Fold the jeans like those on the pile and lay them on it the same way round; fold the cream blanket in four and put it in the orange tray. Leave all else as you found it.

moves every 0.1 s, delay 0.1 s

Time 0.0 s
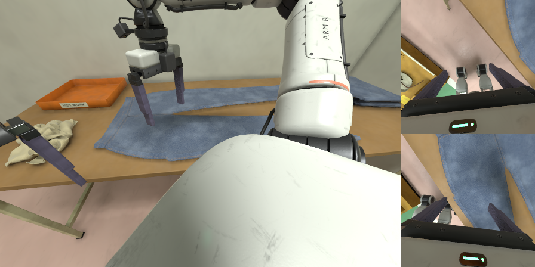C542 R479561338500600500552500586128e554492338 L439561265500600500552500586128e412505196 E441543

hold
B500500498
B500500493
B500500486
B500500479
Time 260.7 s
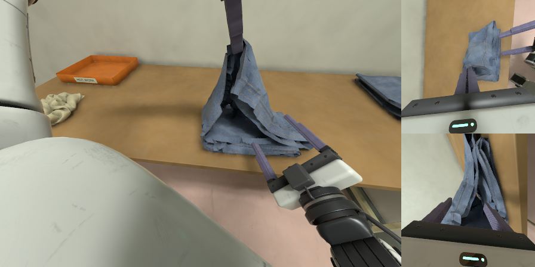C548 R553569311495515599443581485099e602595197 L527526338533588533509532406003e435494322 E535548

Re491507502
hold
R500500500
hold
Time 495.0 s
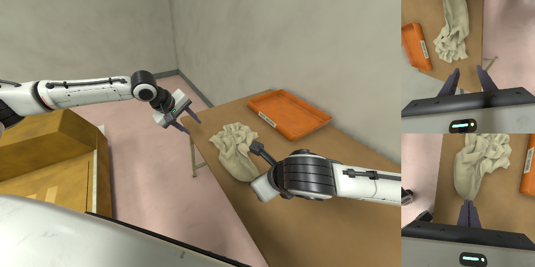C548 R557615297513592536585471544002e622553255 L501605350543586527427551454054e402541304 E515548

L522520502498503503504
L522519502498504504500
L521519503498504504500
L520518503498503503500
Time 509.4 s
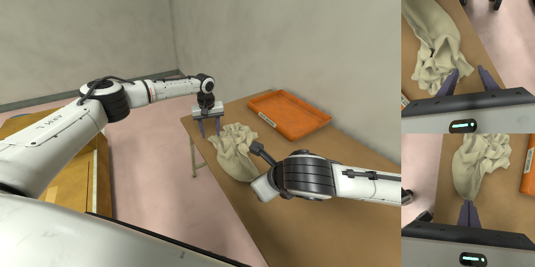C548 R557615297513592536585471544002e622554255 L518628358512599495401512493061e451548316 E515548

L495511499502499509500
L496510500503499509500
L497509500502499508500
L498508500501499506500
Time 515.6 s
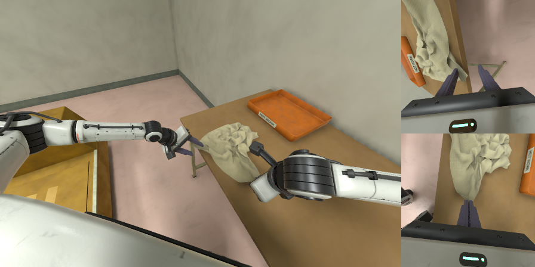C548 R557615297513592536585471544002e622554255 L500641347556579526429562467061e400558299 E515548

L493501497
L495501498
hold
hold
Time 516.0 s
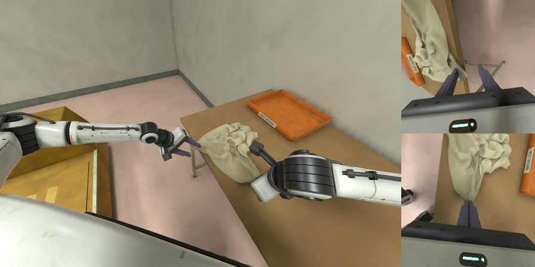C548 R557615297513592536585471544002e622554255 L498641346556579526429562467061e398558298 E515548

hold
hold
L501500500500500498495
L501498500502501496487
L502495501503501493500
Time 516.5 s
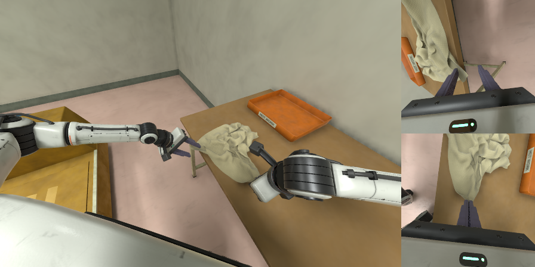C548 R557615297513592536585471544002e622554255 L498641345558577527430564468061e397558297 E515548

L503493501504501491476
L502494500504502491500
L501494499504502491493e494495496
L502494500504502491500
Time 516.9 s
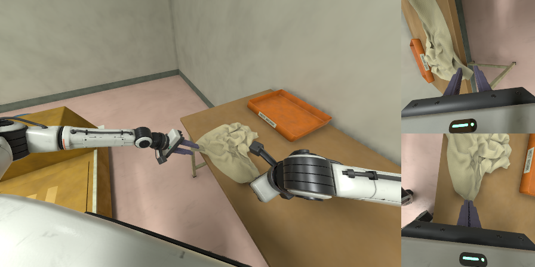C548 R557615297513592536585471544002e622554255 L499639345567568529438573473030e395558294 E515548

L502496500504501491496
L502498500504500492500e494513489
L502498500503500493500e492527480
L501498500503501493496
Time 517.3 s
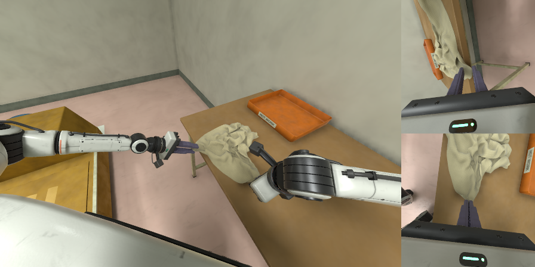C548 R557615297513592536585471544002e622554255 L500637345576556532448583478026e392562290 E515548

L502497501503501492500
L501498500503501493500
L501497500503501494500
L501498501502500496500
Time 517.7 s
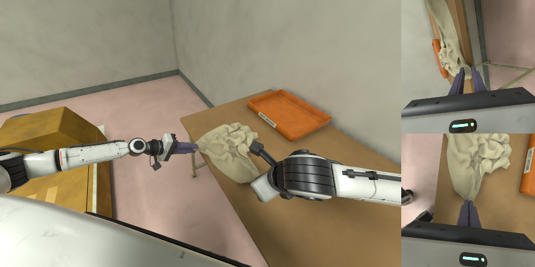C548 R557615297513592536585471544002e622554255 L500636346582547533457588482022e391574281 E515548

hold
hold
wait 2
L500502499
L499505500
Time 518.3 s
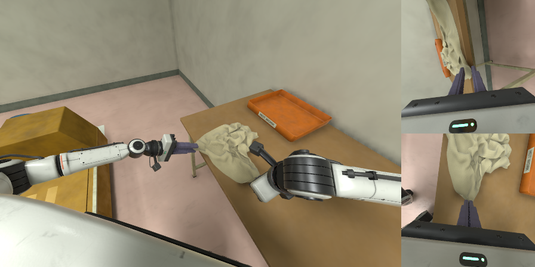C548 R557615297513592536585471544002e622554255 L500636346582546534458589482022e391575279 E515548

L500505502
L502502503e504507498
L504500503e504507498
L504499502500500500492e503504500
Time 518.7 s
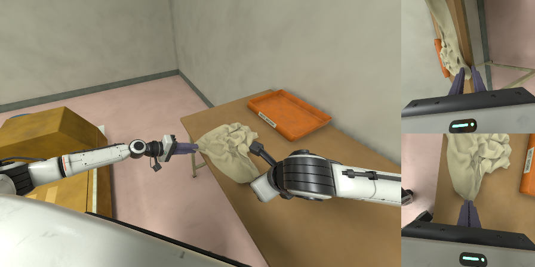C548 R557615297513592536585471544002e622554255 L500638346582546533458589482022e393578278 E515548

L503498502e501500502
L502497501501500500485
L501495501
L501496500
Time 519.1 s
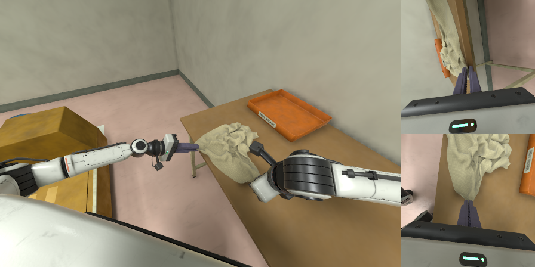C548 R557615297513592536585471544002e622554255 L502636347583545534458589483005e393578279 E515548

L501497500500500500495
L500498500
L500499501
hold
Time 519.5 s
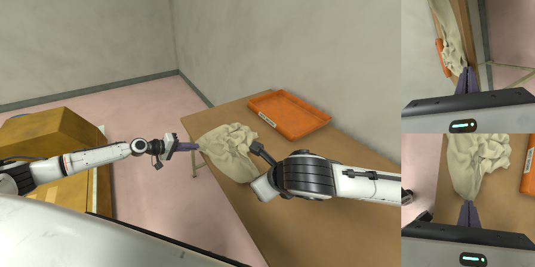C548 R557615297513592536585471544002e622554255 L502635347583545534458589483003e393577280 E515548

hold
hold
R501499501 L499497499
R501499502 L498495499
R502498504 L497492500
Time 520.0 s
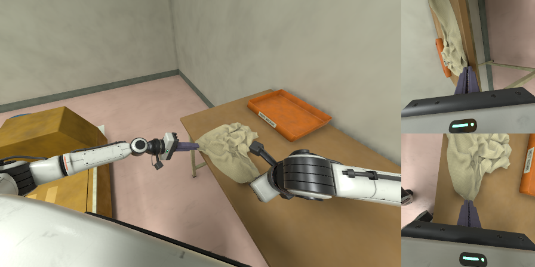C548 R557615297513592536585471544002e622553255 L502634347583545534458589483003e392576280 E515548

R503497506 L497490501499500500500
R504497507501497499500 L498490502497498502500
R505496508503494497500 L498489503495496503500
R505496508504492496500 L498487506493494504500
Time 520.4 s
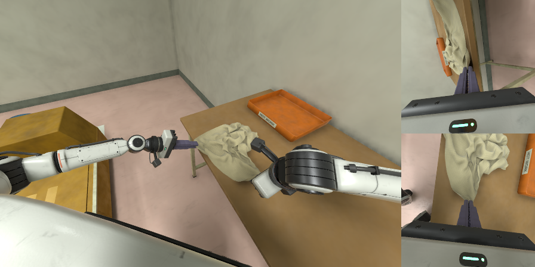C548 R559614299513592538583469546002e623552254 L501630348581548534457588480003e390569283 E515548

R505496508504492496500 L499486507492494504500
R506496509504491496500 L499486508492493504500
R507495510504491495500 L499486510492493505500
R507494511504491495500 L500484512492493505500
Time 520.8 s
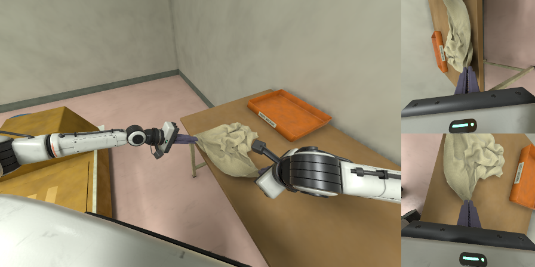C548 R561612303513588545575461554002e625550252 L500624351574556536454582466003e391562288 E515548

R507494511504491496500 L501483512492493504500
R507494511503491496500 L501482511492492504500
R508493511504491495500 L500482511493492505500
R508493512504491495500 L500482511493493505500
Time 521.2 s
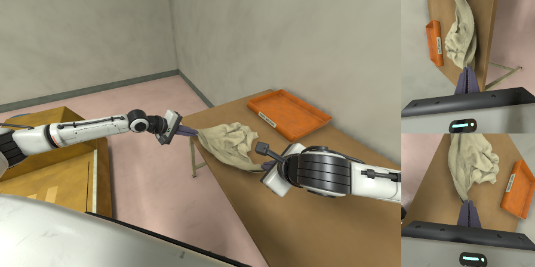C548 R564609308513585551564453561002e627548249 L500617356566565537454574452003e393560292 E515548

R508493512504491496500 L500482511492493504500
R508493511504491496500 L499482509492493504500
R508492511504491496500 L499482507493493504500
R507491512504492496500 L498482507494493504500
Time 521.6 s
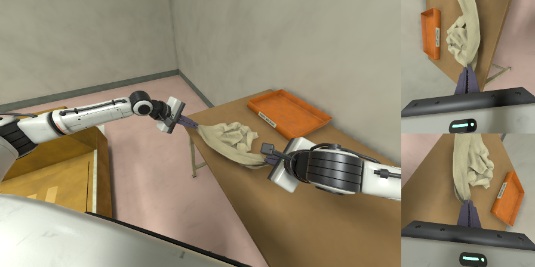C548 R568606313511581558551446566002e630546244 L500609360558573535455565439003e398557297 E515548

R508491512503493497500 L498482506494494503500
R507490511502493498500 L498481504496495502500
R507488511502494500500 L498481503499496500500
R507487510502495501500e505490489 L498481504500497499500
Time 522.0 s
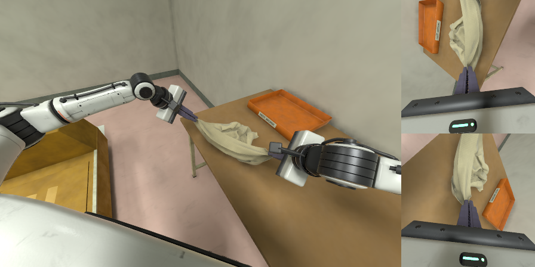C548 R571602318507578562542441569002e633543240 L499601362552578535458559431003e400553300 E515548

R507486510501495501500 L498480504500497499500
R507484511501495501500 L498480504500497498500
R507483511501495501500 L497481503500496498500
R508481512501495500500 L497480503500496499500
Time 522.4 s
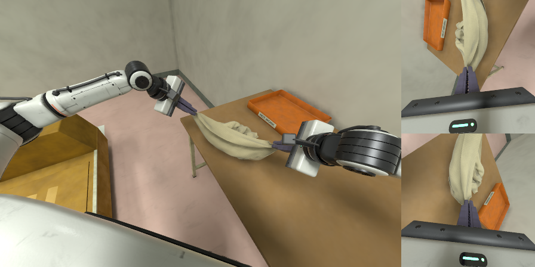C548 R574596323501577564537441571002e635539236 L498593364552577537463560429003e399551300 E515548

R508481512501495501500 L497480503500497499500
R508479512501495501500 L497480502500497499500
R508478511501495501500 L496480502500496499500
R507477511501495500500 L496480502500496499500
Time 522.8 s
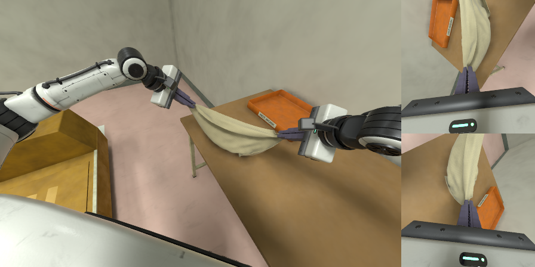C548 R578587328495576565532440573002e636536233 L497584365551576540468560427003e399548301 E515548

R508476512501495500500 L496479501500497499500
R508475512501495501500 L496480500500496499500
R509475512501495501500 L496479500500496499500
R508476511501496501500 L495481500500497499500
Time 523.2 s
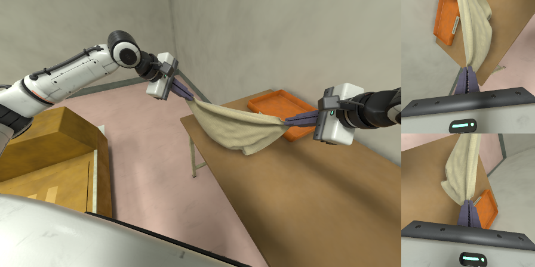C548 R581577333489575565527439575002e636533232 L495575365550575543473561425003e399545301 E515548

R507478510501496500500 L495483500500497499500
R506482508501497500500 L496486500
R505487506501498500500e500494499 L497490500500498500500
R503494503 L498495500
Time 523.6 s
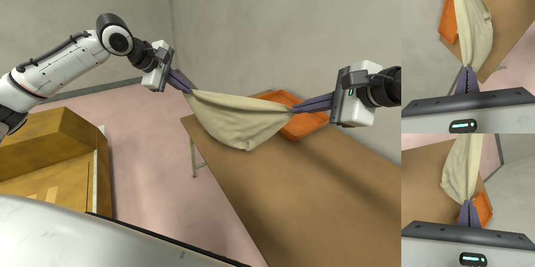C548 R583569337485574565524439575002e636532232 L494568365550574545476561425003e398544301 E515548

R502498501
hold
hold
hold
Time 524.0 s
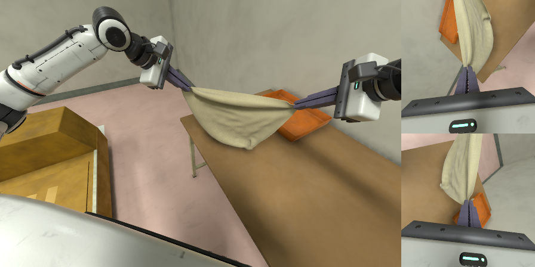C548 R584566338484574565523438575002e636530232 L494567365550574545477561424003e399543301 E515548

hold
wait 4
R501498497499500500500 L498501498
R499495495498500501500 L498502495498499501500
R498492494496499501500 L498502491496499501500
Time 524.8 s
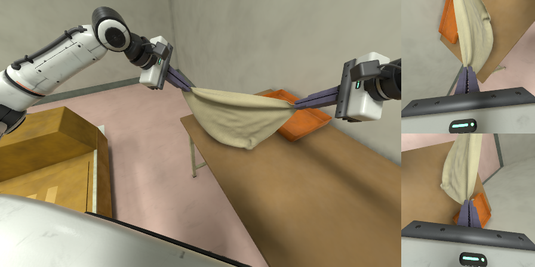C548 R583565337483575564523439576002e636530232 L494567364550575544477560424003e398543301 E515548

R497491493495499501500 L498502489495500501500
R496490492495499502500 L498503488495500501500
R496489492496499502500 L498503488495499500500
R496489492496499502500 L499502489495499500500
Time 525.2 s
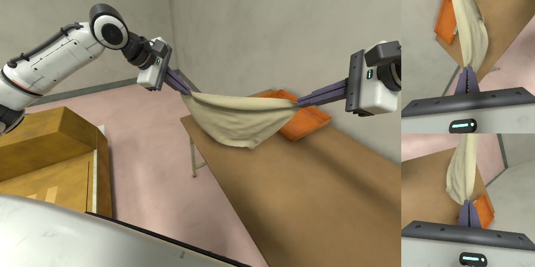C548 R582561334479578559523445581002e635528233 L493568359549578539478555419003e398543300 E515548

R496491493496498502500 L499502490496500501500
R497493495497499501500 L500502492497500501500
R498495497498500501500 L500501494497500500500
R499497498
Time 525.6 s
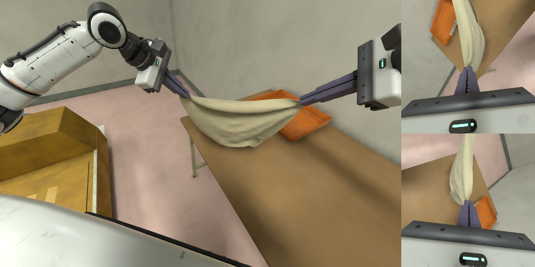C548 R580557331477580555523450583002e635526234 L493569355548580535477550416003e398542300 E515548

hold
hold
hold
hold
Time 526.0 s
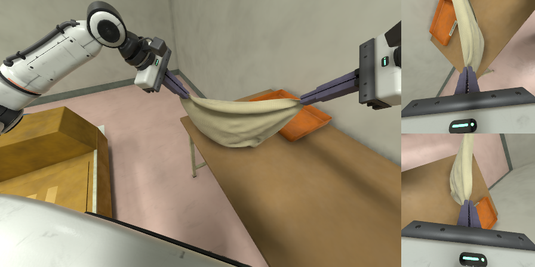C548 R580557331476580555523450583002e635526234 L493568355548580535477550416003e398542300 E515548

hold
R500500500
hold
B499500500
B492500500
B480500500
B466500501
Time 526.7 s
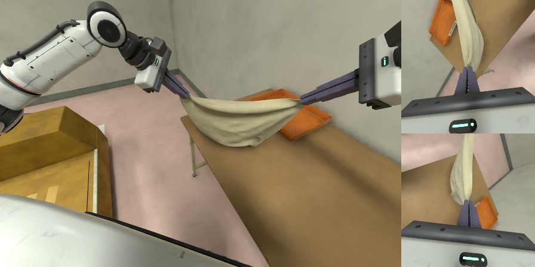C548 R580558331476580555523450584002e634526233 L492569355548581534477549416003e398542300 E515548

L499498497 B454500501
B446500501
B441500501
B438500501
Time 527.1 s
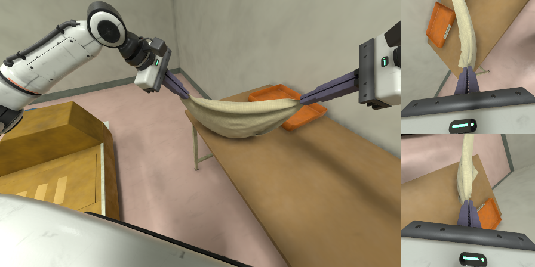C548 R580557331476580555523450583002e635526234 L493569355548580535477550416003e398542300 E515548

B438500501
B442500501
B450500501
B459500500
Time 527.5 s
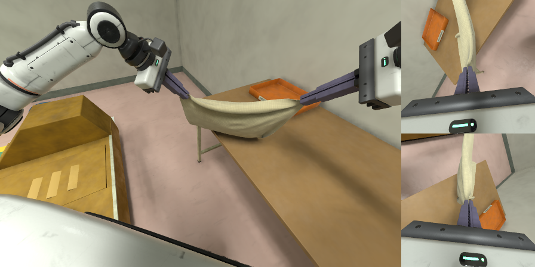C548 R580557331477580555523450583002e635526234 L493568355548580535477550416003e398542301 E515548

B471500500
R500501501499499500500 B484500500
B494500498
B497500491
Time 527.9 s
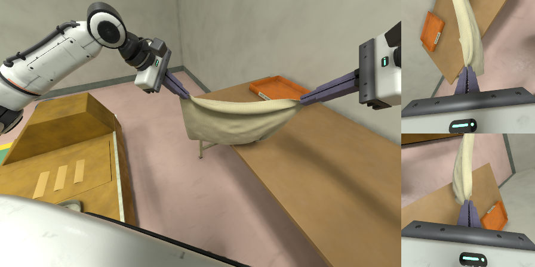C548 R580557331476580554523450584002e635526234 L493568355548580535477550416003e398542301 E515548

B493500480
R501499498 B486500468
L501498498 B480501457
B476501448
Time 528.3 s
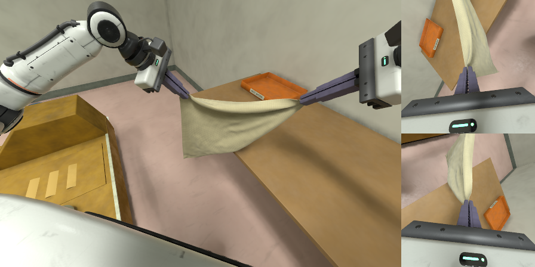C548 R580557331476581554523450584002e634526237 L493569355548580534477550416003e397542300 E515548

B474501440
R501500499500501500500 L501500500 B471502434
B469502428
B467502424
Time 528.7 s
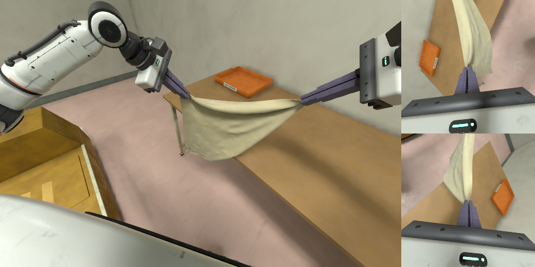C548 R581558331476581554523450584002e635526234 L493569355548580535477550416003e398542301 E515548

B466502422
B466503423
R500499500 B467503424
B469502427
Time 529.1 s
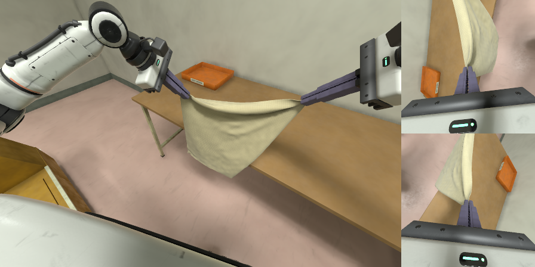C548 R581557331476580554523450584002e635526234 L493569355548580535477550416003e398542301 E515548

B471502432
B473502438
R499500500500500499500 B477501446
B481501455
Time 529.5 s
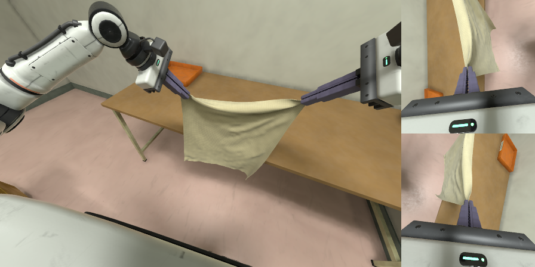C548 R581557331477580555523450583002e635526234 L493568355548580535477550416003e398542301 E515548

L499500500 B485500465
R499501502 B490500476
R499500501 B495500487
R499500502 L498501501
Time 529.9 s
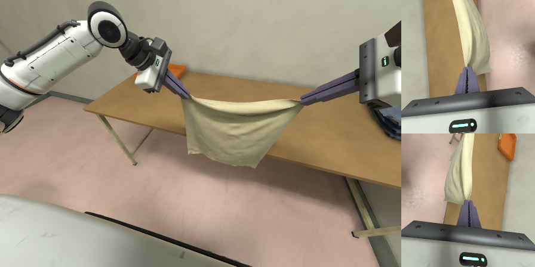C548 R580557331477580555523450583002e634526234 L493568355548580535477550416003e398542301 E515548

hold
hold
R500500499
hold
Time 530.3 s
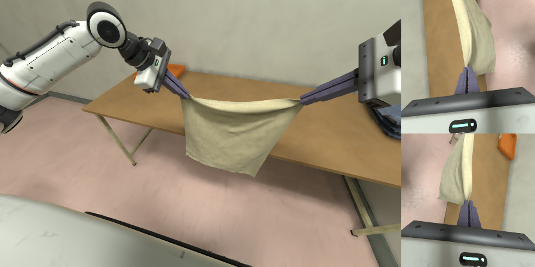C548 R580557331477581554523450584002e634526234 L492569355548580535477550416003e398542300 E515548

R500500500
hold
hold
hold
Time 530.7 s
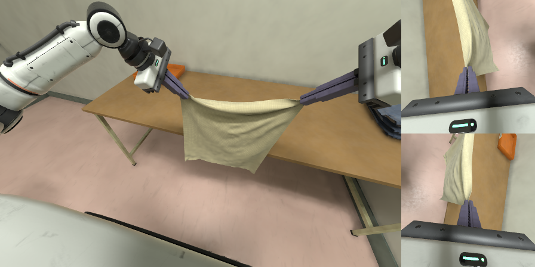C548 R580557331477581554523450584002e634526234 L492569355548580535477550416003e398542300 E515548

hold
hold
hold
hold
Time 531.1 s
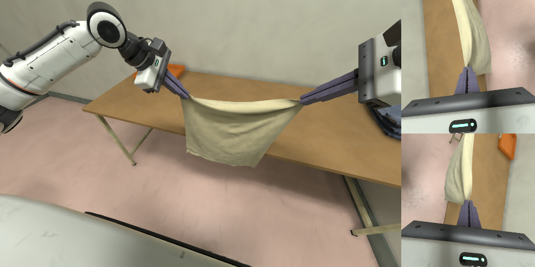C548 R580557331477581554523450584002e634526234 L492569355548580535477550416003e398542300 E515548

hold
hold
hold
hold
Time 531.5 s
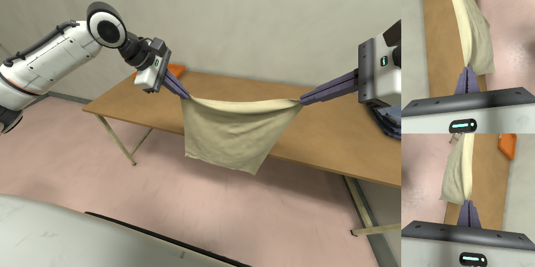C548 R580557331477581554523450584002e634526234 L492569355548580535477550416003e398542300 E515548

hold
hold
hold
hold
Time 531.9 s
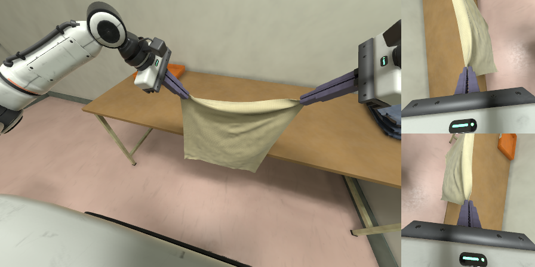C548 R580557331477581554523450584002e634526234 L492569355548580535477550416003e398542300 E515548

hold
hold
hold
hold
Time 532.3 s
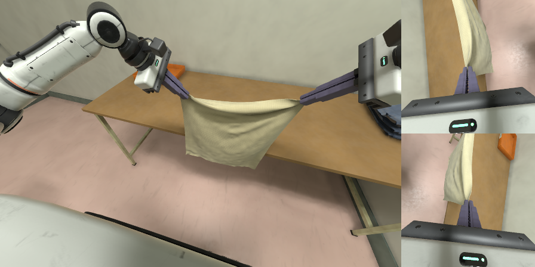C548 R580557331477581554523450584002e634526234 L492569355548580535477550416003e398542300 E515548

hold
hold
hold
hold
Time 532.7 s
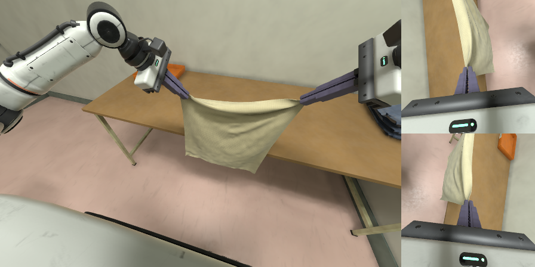C548 R580557331477581554523450584002e634526234 L492569355548580535477550416003e398542300 E515548

hold
hold
hold
hold
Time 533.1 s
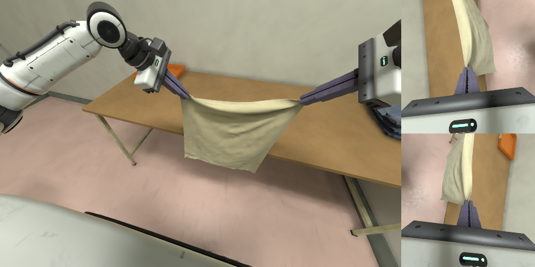C548 R580557331477581554523450584002e634526234 L492569355548580535477550416003e398542300 E515548

hold
hold
hold
hold
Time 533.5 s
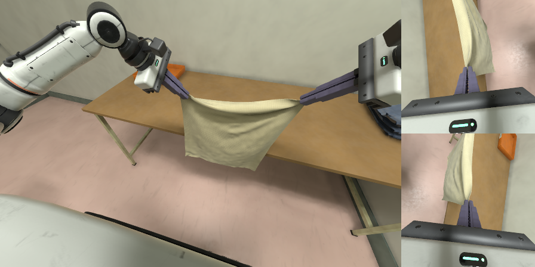C548 R580557331477581554523450584002e634526234 L492569355548580535477550416003e398542300 E515548

hold
hold
hold
hold
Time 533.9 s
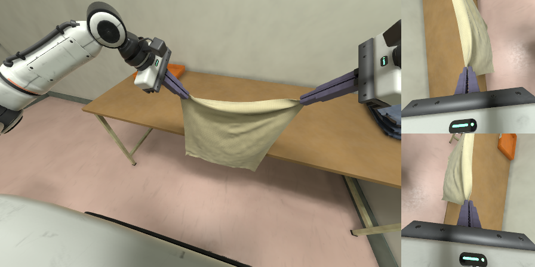C548 R580557331477581554523450584002e634526234 L492569355548580535477550416003e398542300 E515548

hold
hold
hold
hold
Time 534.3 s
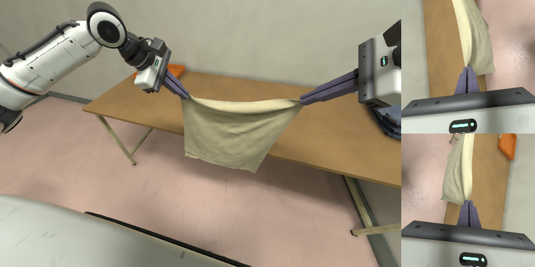C548 R580557331477581554523450584002e634526234 L492569355548580535477550416003e398542300 E515548

hold
hold
hold
hold
